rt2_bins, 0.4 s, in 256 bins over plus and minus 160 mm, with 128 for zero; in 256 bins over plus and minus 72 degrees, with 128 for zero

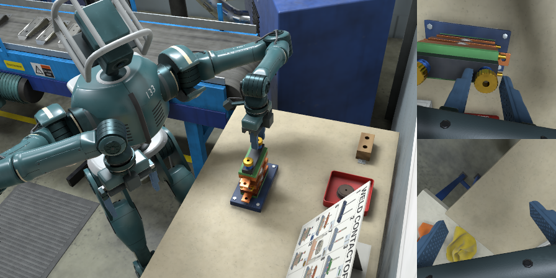R 385 -158 277, 0 0 -100, 0 100 0, 110. L 354 266 167, 0 0 -100, -41 91 0, 37. Base. Camera 1063 -327 1076, -62 37 -69, 59 80 -11

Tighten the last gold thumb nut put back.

0 128 128 128 128 128 128 0 128 128 128 128 128 216 170 128 128 128
